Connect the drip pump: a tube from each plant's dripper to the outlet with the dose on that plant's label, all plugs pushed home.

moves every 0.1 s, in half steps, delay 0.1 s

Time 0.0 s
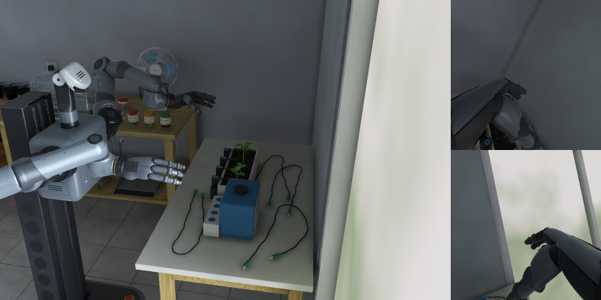C526 R461659549581547534555456430096t517487622i529606624m506607625r482607621e335651500 L482653682588533465459513410096t517513622i529394624m506393625r482393621e367630735

hold
R500498500 L500498500
R500492500e500492500 L500492500e500492500
R500484500e500482500 L500484500e500482500
R500476500e500474500 L500476500e500474500
R500470500e500468500 L500468500e500468500
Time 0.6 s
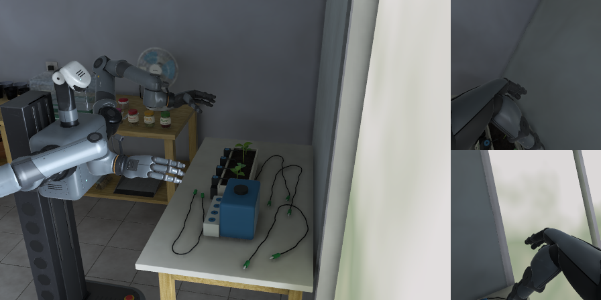C526 R461657549581547534555456430096t517487622i529606624m506607625r482607621e335649500 L483651682588533465459513410096t517513622i529394623m506393625r482393621e367628735

R500462500e500462500 L500460500e500462500
R500454500e500460500 L500456500e498460500
R500448500e500460500 L500450500e496460500
R500454500e500462500 L500454500e498462500
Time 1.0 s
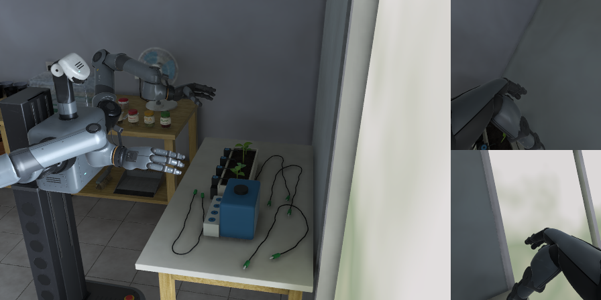C526 R461649549581547534555456430096t517487622i529606624m506607625r482607621e335642500 L483643682588533465459513410096t517513622i529394624m506393625r482393621e367620735

R500460500e500462500 L498460500e500462500
R500462500e500460500 L500462500e500460500
R498460500e500460500 L500462500e500460500
R498458500e500460500 L500458500e500460500
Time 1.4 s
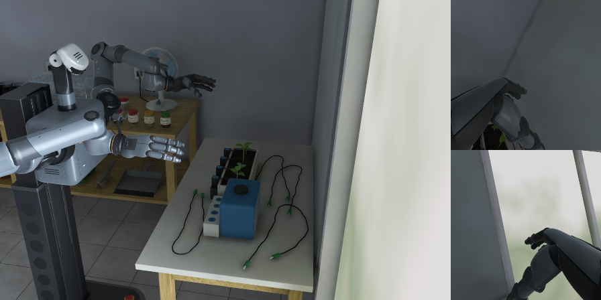C526 R461641549581547534555456430096t517487622i529606624m506607625r482607621e335633500 L482635682588533465459513410096t517513622i529394624m506393625r482393621e367612734

R500460500e500460500 L500460500e500460500
R500462500e500460500 L500462500e500460500
R500460500e500460500 L500460500e500460500
R500460500e500458500 L500460500e500458500
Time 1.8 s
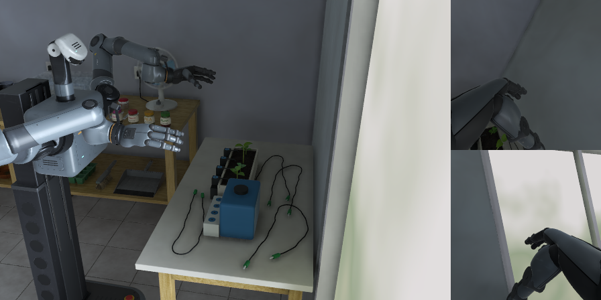C526 R460631549581547534555456430096t517487622i529606624m506607625r482607621e335625501 L483625682588533465459513410096t517513622i529394624m506393625r482393621e367604734

R500458500e500458500 L500458500e500458500
R500458500e500460500 L500458500e500460500
R500458500e500460500 L500460500e500460500
R500462500e500460500 L500462500e500460500
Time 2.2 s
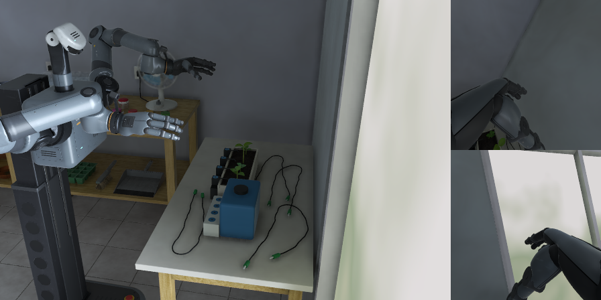C526 R461622549581547534555456430096t517487622i529606624m506607625r482607621e335616501 L483616682588533465459513410096t517513622i529394623m506393625r482393621e367595734

R500462500e500460500 L500460500e500460500
R500462500e500460500 L500460500e500460500
R500460500e500460500 L500462500e500460500
R500460500e500460500 L498462500e500460500
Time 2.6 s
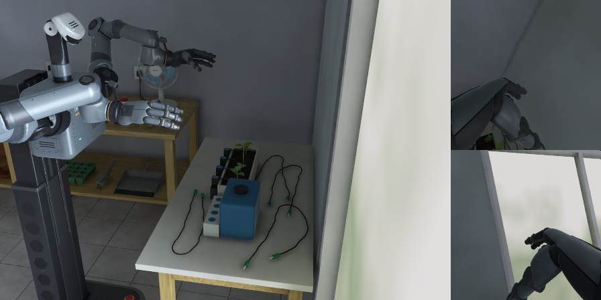C526 R461614549581547534555456430096t517487622i529606624m506607625r482607621e335607501 L483608682588533465459513410096t517513622i529394624m506393625r482393621e367586734

R500458502e500460500 L498460500e500460502
R500456502e500458500 L500456500e500458500
R500460500e500460500 L500458500e500458500
R500462498e500460500 L500460500e500460500
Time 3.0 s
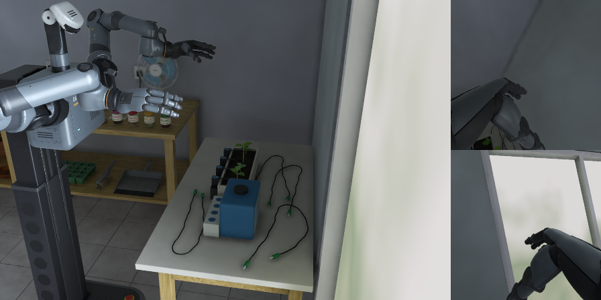C526 R461605550581547534555456430096t517487622i529606623m506607625r482607621e335598500 L482599682588533465459513410096t517513622i529394624m506393625r482393621e367577735

R500460500e500460500 L500460500e500460500
R500460500e500460500 L500460500e500460500
R500460500e500460500 L500462500e500460500
R500460500e500460500 L500460500e500460500
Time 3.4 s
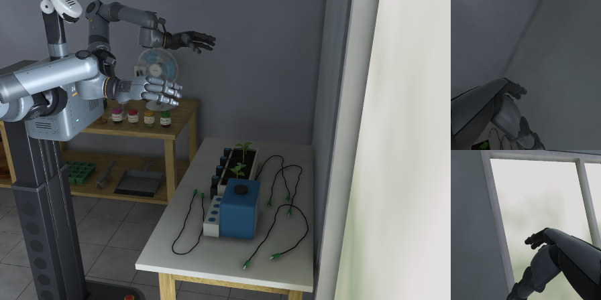C526 R461596549581547534555456430096t517487622i529606623m506607625r482607621e335590500 L482590682588533465459513410096t517513622i529394623m506393625r482393621e367569734

R500462500e500460500 L500460500e500460500
R500462500e500460500 L500460500e500460500
R498460500e500460500 L500462500e500460500
R498460500e500460500 L500462500e500460500
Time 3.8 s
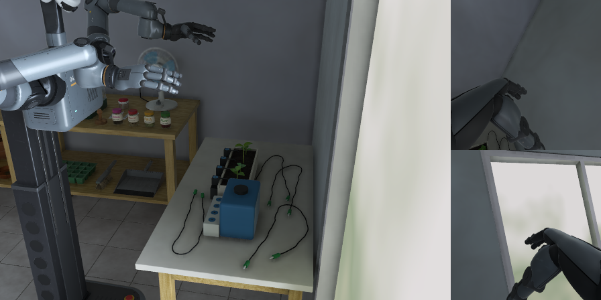C526 R461588549581547534555456430096t517487622i529606623m506607625r482607621e335581500 L482582682588533465459513410096t517513622i529394624m506393625r482393621e367560734

R500466500e500460500 L500466500e502460502
R500472500e500462500 L500472500e504462502
R500480500e500472500 L500480500e502472500
R500490500e500486500 L500488500e500486500
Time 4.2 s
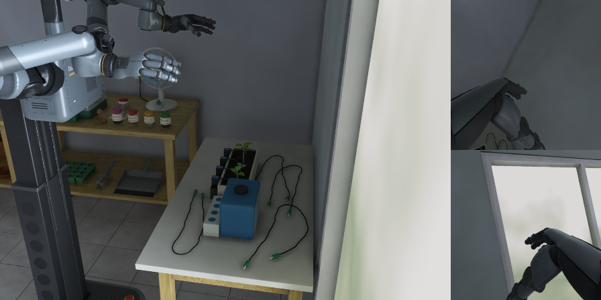C526 R460581549581547534555455430096t517487622i529606623m506607625r482607621e335573500 L482574682588533465459513410096t517513622i529394624m506393625r482393621e367552735

hold
L500498500
hold
hold
B501500502
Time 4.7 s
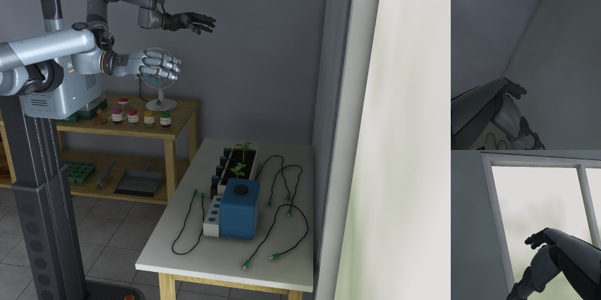C526 R460580549581547534555456430096t517487622i529606623m506607625r482607621e335571500 L482573682588533465459513410096t517513622i529394624m506393625r482393621e367550735

B504500509
B509500520
L504500502 B515500534
R508502503 B521501546
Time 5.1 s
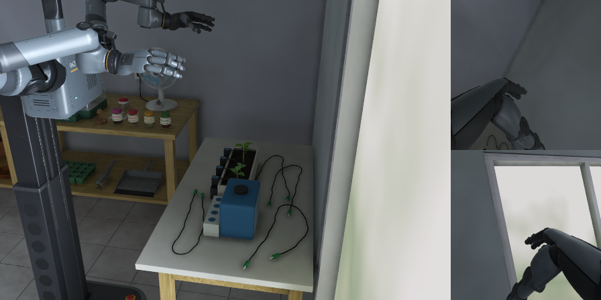C526 R463579552581547536557455431096t517487622i529606623m506607625r482607621e339571500 L482573685589533467461513409096t517513622i529394624m506393625r482393621e366550735

R512502505 B525501556
L506502504 B529502563
L502502504 B532502568
B535502574
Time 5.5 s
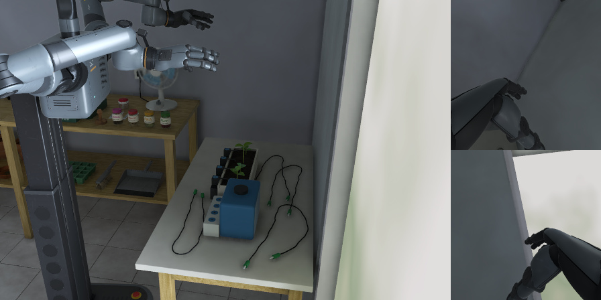C526 R488580573572547550569456442096t517487622i529606623m506607625r482607621e370571499 L482573707593533484479513403096t517513622i529394623m506393625r482393621e359550735

B536503577
B537503580
B536503579
B535503574
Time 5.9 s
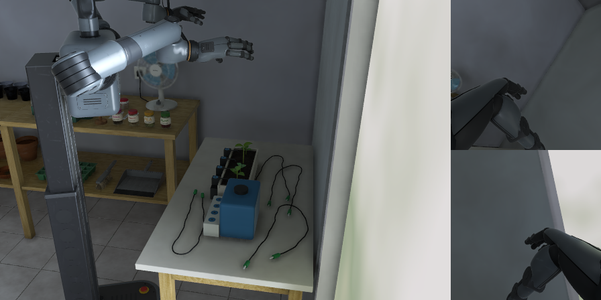C526 R509579601561547564579456458096t517487622i529606623m506607625r482607621e414571506 L475573731594533503499513401096t517513622i529394623m506393625r482393621e348550733

B533503571
B530502563
B527502554
B523501546
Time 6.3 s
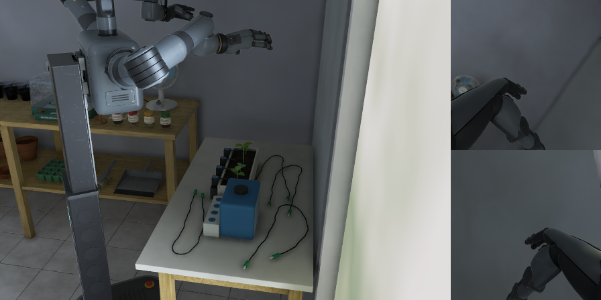C526 R525580635546547575586456476096t517487622i529606623m506607625r482607621e452571521 L465573755591533523520513403096t517513622i529394623m506393625r482393621e340550729

B518501538
R498498496 L500498498 B512501525
B506501514
R494498494 L498498496 B501501503
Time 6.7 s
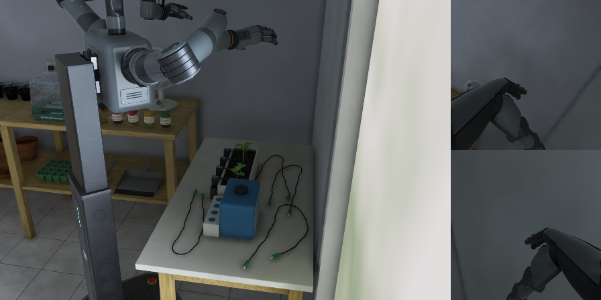C526 R531580655536547580589456486096t517487622i529606623m506607625r482607621e471571533 L457573768588533534531513406096t517513622i529394623m506393625r482393621e336550727

B500501495
L496496494 B500501488
B500501481
B500501474
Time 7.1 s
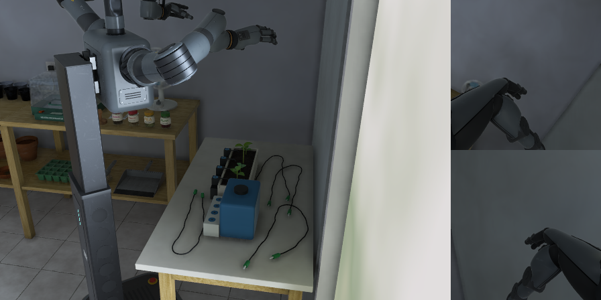C526 R531579652538547580588455484096t517487622i529606623m506607625r482607621e470571532 L459573765589533532529513405096t517513622i529394623m506393625r482393621e338550728

R504500500 B500501468
L502500500 B500501461
B500501456
L498498496 B500501450
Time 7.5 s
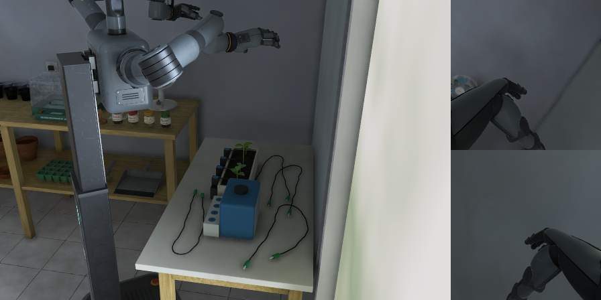C526 R532579641545547576587456477096t517487622i529606623m506607625r482607621e460571526 L471573760591533525521513403096t517513622i529394623m506393625r482393621e346550733

R498500496 B500501445
B500501440
L502502500 B500501436
B501501432
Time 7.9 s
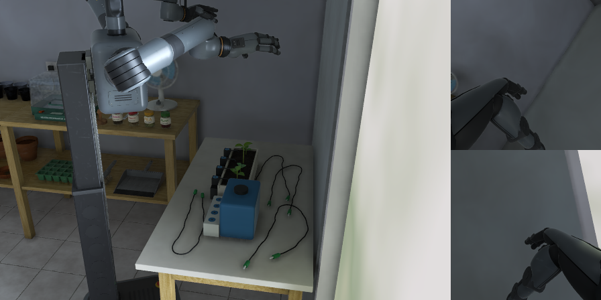C526 R531579615558547567581456461096t517487622i529606623m506607625r482607621e442571517 L492573744594533507503513401096t517513622i529394623m506393625r482393621e363550740

B501501428
B501501423
B500501419
L498498498 B500501418
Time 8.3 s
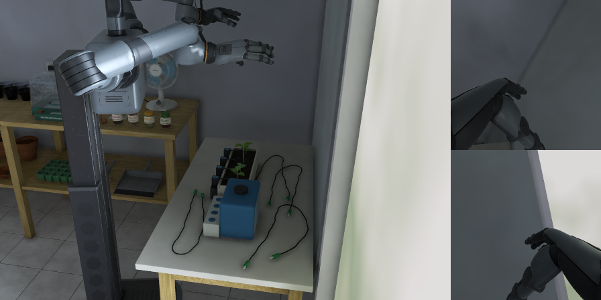C526 R523579586571547553570456445096t517487622i529606623m506607625r482607621e416571510 L514573720593533487482513403096t517513622i529394623m506393625r482393621e386550744

L498498498 B501501416
B501501415
R500500500 B501501413
B501501412
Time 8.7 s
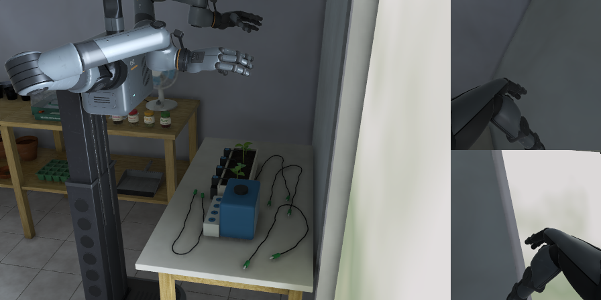C526 R507579556582547533555456429096t517487622i529606623m506607625r482607621e385572508 L531573688587533464458513410096t517513622i529394623m506393625r482393621e414550743

B501501413
B501501413
B501501413
B501501415
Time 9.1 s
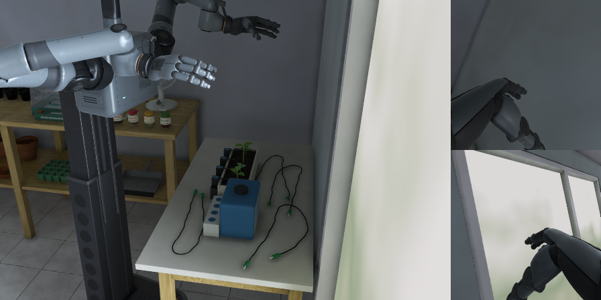C526 R484579530588547511535456417096t517487622i529606623m506607625r482607621e353572515 L541573651575533443437513424096t517513622i529394623m506393625r482393621e441550735

B501501417
B501501421
B501501423
B501502427
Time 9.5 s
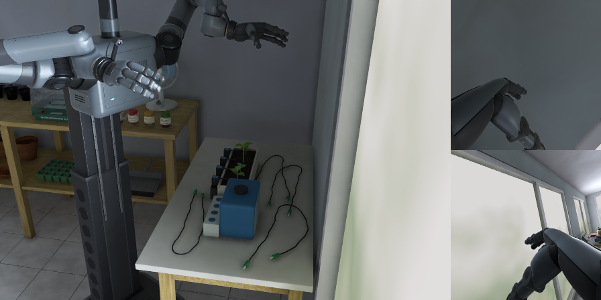C526 R459579513588547492516456412096t517487622i529606623m506607625r482607621e325572529 L541573620561533428422513439096t517513622i529394623m506393625r482393621e464550721

B501502430
B501502434
L500500502 B501502440
B501502445
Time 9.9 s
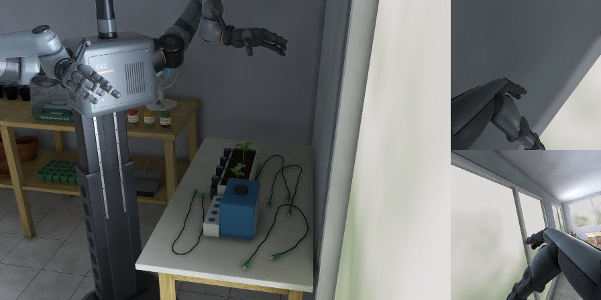C526 R429579502584547472495456411096t517487622i529606623m506607625r482607621e305572547 L534573587543533416410513459096t517513622i529394623m506393625r482393621e481550705

B501502450
R502500500 B501502456
R502500500 B501502462
L502500502 B501502467
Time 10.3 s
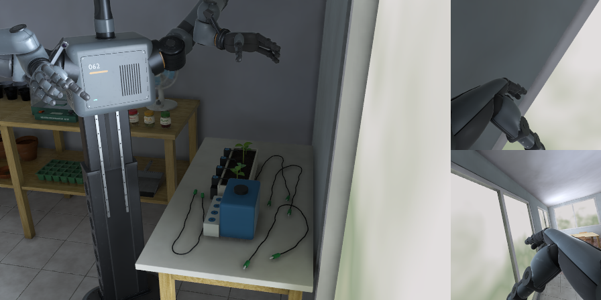C526 R410579498579547461483456412096t517487622i529606623m506607625r482607621e292572561 L525573568531533411405513472096t517513622i529394623m506393625r482393621e490550691

B501502474
R502498502 B501502480
B501502487
R504500500 L502500502 B501502494
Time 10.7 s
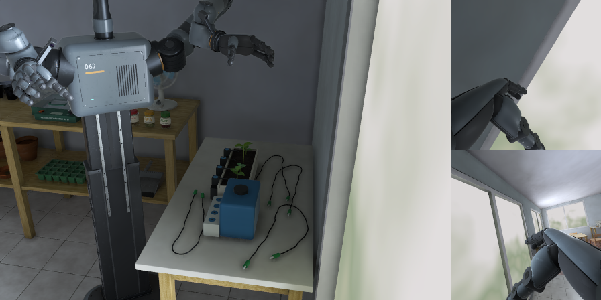C526 R401579498576547455477456414096t517487622i529606623m506607625r482607621e287571570 L521573559525533409403513479096t517513622i529394623m506393625r482393621e494550683

hold
hold
hold
hold
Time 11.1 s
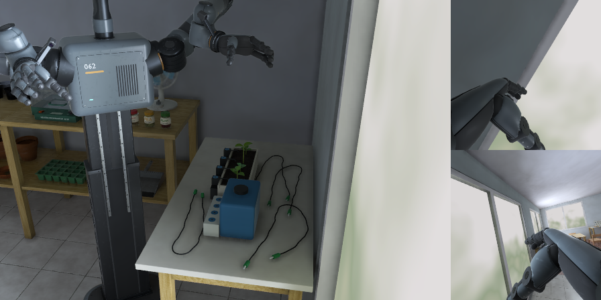C526 R400579498576547454476456414096t517487622i529606623m506607625r482607621e286571571 L520573558523533409403513480096t517513622i529394623m506393625r482393621e495550682

hold
B500500500
Lm500502500
Lm500519499r501511502
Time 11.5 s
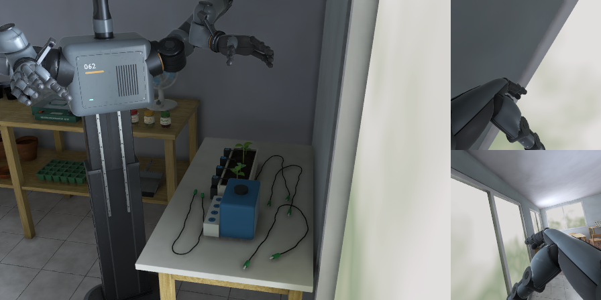C526 R400579498576547454476456414096t517487622i529606623m506607625r482607621e286571571 L520573558523533409403513480096t517513622i529394623m506393625r482393621e495550682

Lm500544486r504542495
Li500501500m500556464r505563468
Lm500543457r504553450
Lm500520468r501526455
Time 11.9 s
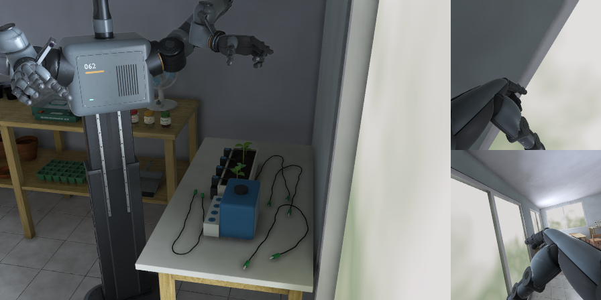C526 R400579498576547455476456414096t517487622i529606623m506607625r482607621e286571571 L520573558524533409403513480076t517513622i529395624m506446602r487448605e495550682

hold
Lm500502493
Li500501501m500500495r500499495
L506494494498504504500t500494502i499511502
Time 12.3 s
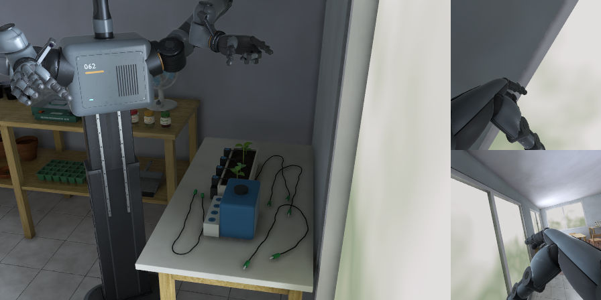C526 R400579498576547454476456414096t517487622i529606623m506607625r482607621e286571571 L520573558524533409403513480071t517513622i529395624m506456579r487461571e495550682

L513486487495510510500t500489502i498517502
L528478478493516514500t500488501i499514500
L542472471491518515500t500488500i499509499
L562490476489520517500t500490500i499509500
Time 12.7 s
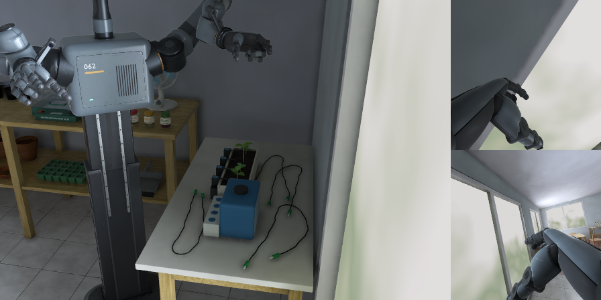C526 R400579498576547454476456414096t517487622i529606623m506607625r482607621e286571571 L523571555516531406401507486054t517503624i527410625m506456575r487460567e494550683

L579524494489520519500t500488500i499512500
L581556516489520519500t500487500i499512500
L570576535487520517500t500489500i499512500
L555586546487520517500t500491500i499512500
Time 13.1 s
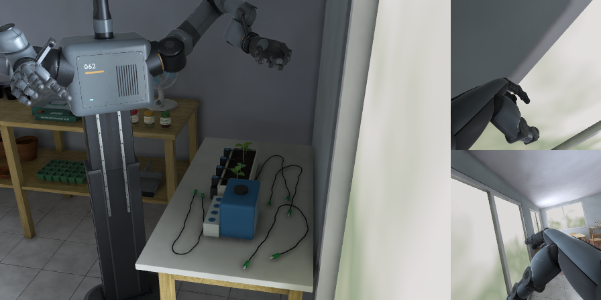C526 R400579497576547454476456414096t517487622i529606623m506607625r482607621e286571571 L539576554496523403400492502031t517488624i526424625m506456575r487460567e493550684

L544590549489520519500t500493500i500507500
L539590549491520519500t500492500i500506500
L535592549491520517500t500490500
L533594549489520517500t500498499i500506499
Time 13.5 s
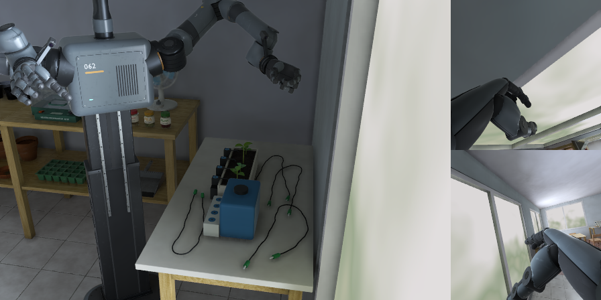C526 R400579498576547455476456414096t517487622i529606623m506607625r482607621e286571571 L548595565479513403404479518017t517478624i525434625m506456575r487460567e493554687

L530596550489520517500t501488497i499514495m500500497r500500498
L527588548491520517500t500497500i500499500m500501500r500501500
L521572542493516516500t500493499i500504499m500500499r500500499
L512548527495510510500t499503501i500492502m500500502r500500501
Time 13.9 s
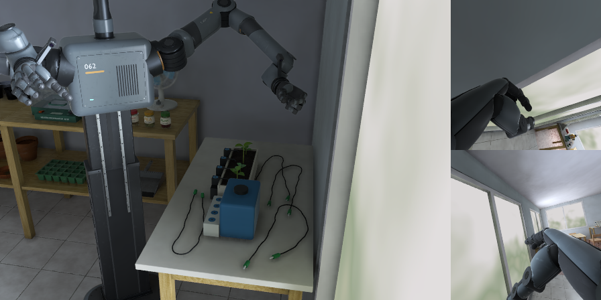C526 R400579498576547455476456414096t517487622i529606623m506607625r482607621e286571571 L553614576464502407411470534005t517470623i525441623m506457574r487460566e500560685

L503520510t499502501
L498502502m500500501
Li500498501
L498498500500500500500
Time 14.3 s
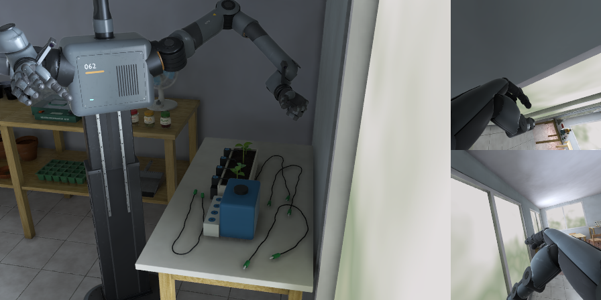C526 R400579498576547454476456414096t517487622i529606623m506607625r482607621e286571571 L554618578461500408413468537009t517472624i525436624m506456575r487460567e503561683

hold
hold
L500500496
L495496492498500504500
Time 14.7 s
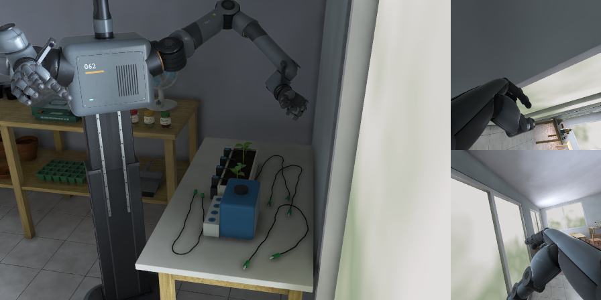C526 R400579498576547454476456414096t517487622i529606623m506607625r482607621e286571571 L554618578461500408413468537010t516472624i525435625m506456575r487460567e503561683

L489490483493502508500
L486488473491502511500e511498487
L483484465489504515500e515496481
L477482458487504519500e516496479
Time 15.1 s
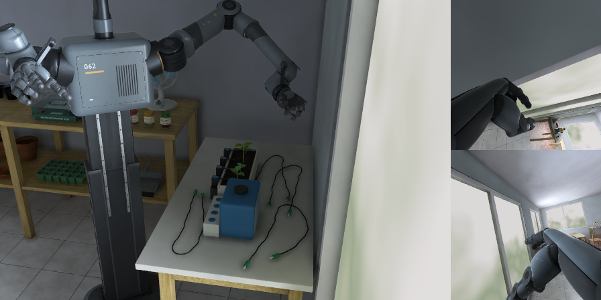C526 R400579498576547454476456414096t517487622i529606623m506607625r482607621e286571571 L552616574460493409415464540010t516472624i525435625m506456575r487460567e504561681

L473478452484504525500e518498477
L470478448482504531500e522502474
L466474441477502534500e524504472
L466474439477502538500e526510468
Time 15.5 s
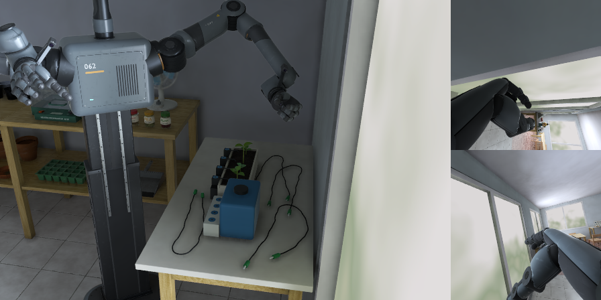C526 R400579498576547454476456414096t517487622i529606623m506607625r482607621e286571571 L547611565460476411423456546010t516472624i525435625m506456575r487460567e508561676

L468474440475502544500e529516466
L470474440472500552500e529520466
L474476442472496558500e529528464
L482480447471494564500
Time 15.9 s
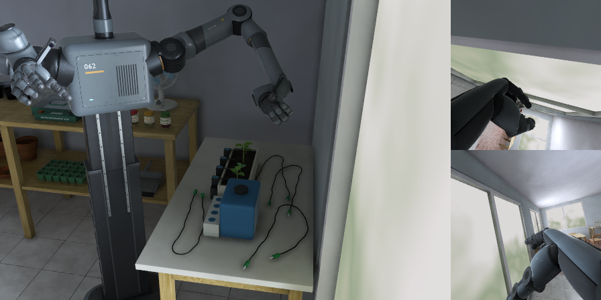C526 R400579498576547454476456414096t517487622i529606623m506607625r482607621e286571571 L540605552472449419440443557010t516472624i525435625m506456575r487460567e514564669

L492484451469492570500
L503492458468488576500
L516504469468484582500e524558474
L528518480468480586500e519568481
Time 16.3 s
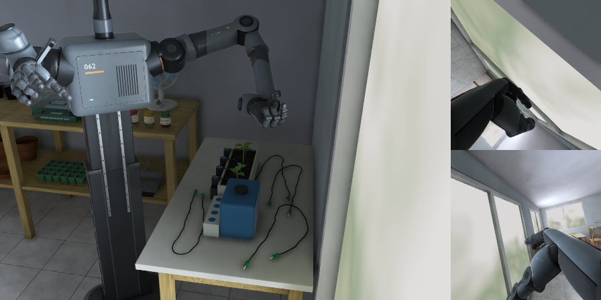C526 R400579498576547454476456414096t517487622i529606623m506607625r482607621e286571571 L540601541515425435472434570010t516472624i525435625m506456575r487460567e520572662

L542538495467474596500e515580487
L548552506469470596500e510578495
L549572520473466596500e502576502
L548592536475462598500e495580510
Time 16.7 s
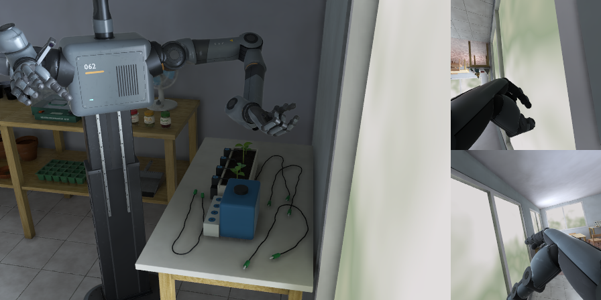C526 R400579498576547454476456414096t517487622i529606623m506607625r482607621e286571571 L551610541573443462499443582010t516472624i525435625m506456575r487460567e524588659

L544610551477458599500e489578517
L533624565479454599500e482578525
L520632576481450597500e476576530
L504634585483448595500e469570538
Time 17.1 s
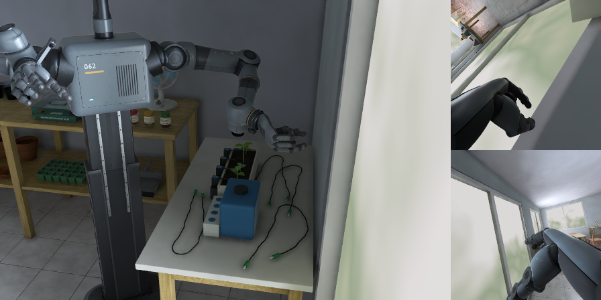C526 R400580498576547455476456414096t517487622i529606623m506607625r482607621e286571571 L561637554600505496505462592010t516472624i525435625m506456575r487460567e522604663

L485632593485448593500e461568545
L469624600487448591500e456558547
L454612601490448587500e450552552
L445596598490448581500e448544552
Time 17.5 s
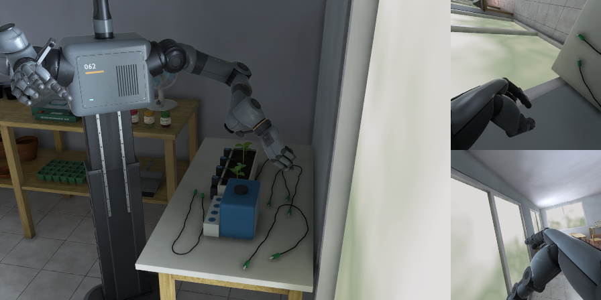C526 R400579498576547455476456414096t517487622i529606623m506607625r482607621e286571571 L556667576569567527490472595010t516472624i525435625m506456575r487460567e513618672

L437582596490448577500e444538554
L433562589493452574500e442528552
L432544583493454568500
L432530579493456564500
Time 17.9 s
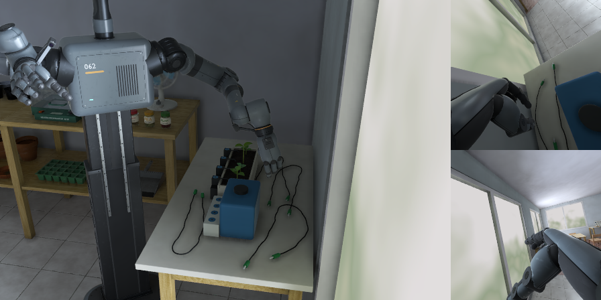C526 R400579498576547454476456414096t517487622i529606623m506607625r482607621e286571571 L539683597510593536472468590010t516472624i525435625m506456575r487460567e501626684

L437516572492460558500
L441504564492464552500e445504544
L448494556493468546500e451496539
L456488549493470540500e453494533
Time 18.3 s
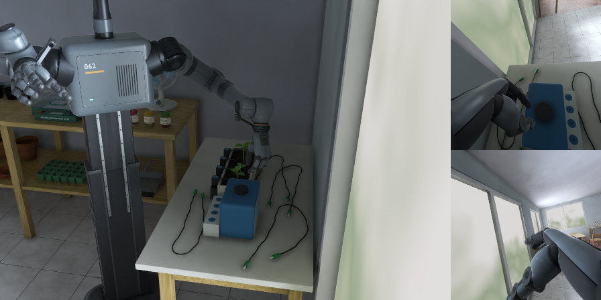C526 R400579498576547455476456414096t517487622i529606623m506607625r482607621e286571571 L524686612463589526461460583010t516472624i525435625m506456575r487460567e488629694

L463486543493474536500e458494529
L467484538494478532500e462494523
L472482532496482526500e466494520
L478484526497484520500e473494514
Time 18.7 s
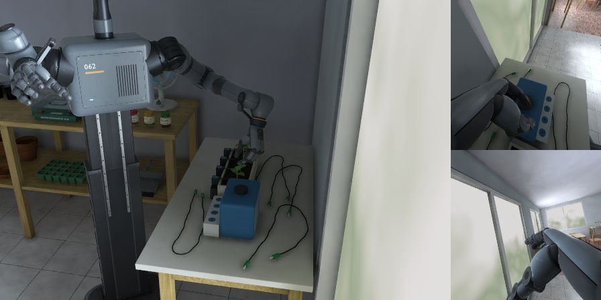C526 R400579498576547454476456414096t517487622i529606623m506607625r482607621e286571571 L515682620438578511456454577010t516472624i525435625m506456575r487460567e478628701

L485488519497488516500e479494512
L489490513497492510500
L495494510500496506500
L498498504500498504500
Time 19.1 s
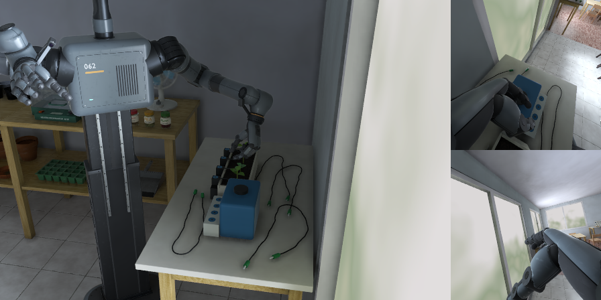C526 R400579498576547454476456414096t517487622i529606623m506607625r482607621e286571571 L512680623431572505454451575010t516472624i525435625m506456575r487460567e472627704

L500500500
hold
hold
L510508507498492496500
L521518516496482494500
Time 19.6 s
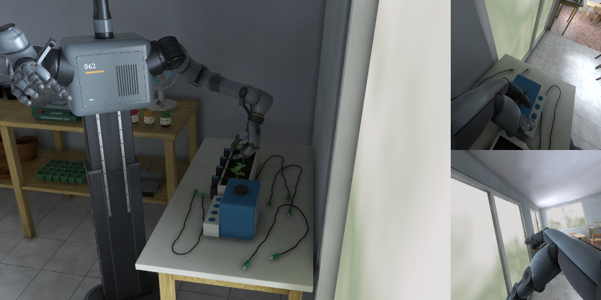C526 R400579498576547454476456414096t517487622i529606623m506607625r482607621e286571571 L512679624429571504455451574010t516472624i525435625m506456575r487460567e472627704

L532530526495474492500
L542540533493468489500
L553552540493466487500
L563562545493464487500
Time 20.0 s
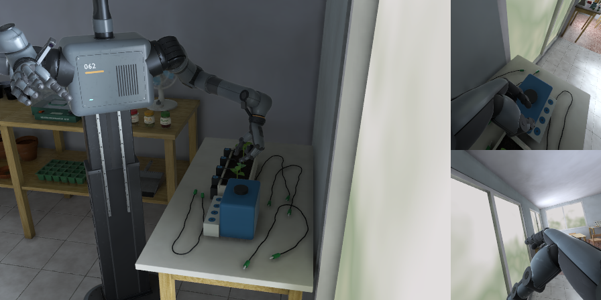C526 R400579498576547454476456414096t517487622i529606623m506607625r482607621e286571571 L517684627433574492442455568010t516472624i525435625m506456575r487460567e465629705

L565568545493464487500
L565570545493464487500
L563570545495464486500
L561570543495464486500
